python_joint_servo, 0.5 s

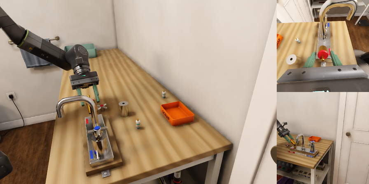R joints 17 40 91 -45 72 -50, 443 -325 926, -40 -59 -71, -83 56 0, 50. Torso joints 378. Camera 22 -834 1262, 76 49 -44, 52 -85 -5
arm.servo_j([0.301, 0.690, 1.588, -0.790, 1.260, -0.870])
arm.gripper.move(0.050)
torso.move(0.378)

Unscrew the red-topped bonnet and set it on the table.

arm.servo_j([0.312, 0.696, 1.594, -0.797, 1.246, -0.870])
arm.gripper.move(0.010)
